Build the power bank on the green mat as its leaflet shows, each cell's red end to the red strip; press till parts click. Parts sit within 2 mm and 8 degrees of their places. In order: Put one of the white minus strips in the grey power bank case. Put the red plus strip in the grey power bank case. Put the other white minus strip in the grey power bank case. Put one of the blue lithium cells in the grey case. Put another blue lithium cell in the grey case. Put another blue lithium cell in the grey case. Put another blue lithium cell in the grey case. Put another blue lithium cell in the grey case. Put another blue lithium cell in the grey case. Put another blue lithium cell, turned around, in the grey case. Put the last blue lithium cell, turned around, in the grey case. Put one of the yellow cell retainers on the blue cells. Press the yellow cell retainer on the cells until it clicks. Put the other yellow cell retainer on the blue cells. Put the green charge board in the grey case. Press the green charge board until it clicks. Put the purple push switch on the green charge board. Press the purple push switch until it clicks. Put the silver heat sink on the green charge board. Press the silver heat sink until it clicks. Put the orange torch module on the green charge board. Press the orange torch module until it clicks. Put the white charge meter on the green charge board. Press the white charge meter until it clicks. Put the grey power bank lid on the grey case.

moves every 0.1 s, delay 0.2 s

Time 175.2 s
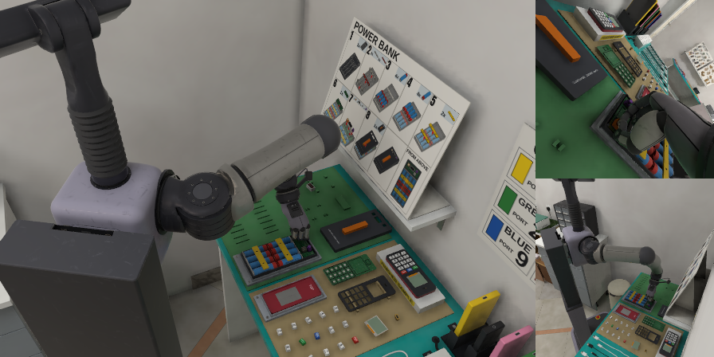C542 R522756472500600501540501408000t514534589i516542590m505537555r492534550e527654452

hold
hold
R499501500r500501500
R499499500t502509494i502493494m500500502r500500501
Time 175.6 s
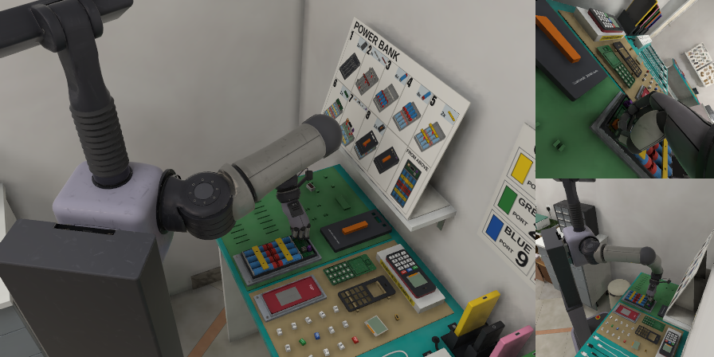C542 R522755473500600500540500409000t514534590i516542591m505538553r492535548e527653452

R499491501t501498500i500506499m500499503r500499505
R500483505499499500500t500489502i498515501m500499508
R503483518500490499500t500487503i498515502m500499504r500499505
R506489531500479499500r500500504
R507496535500467499500t500495499i499504500m500500503
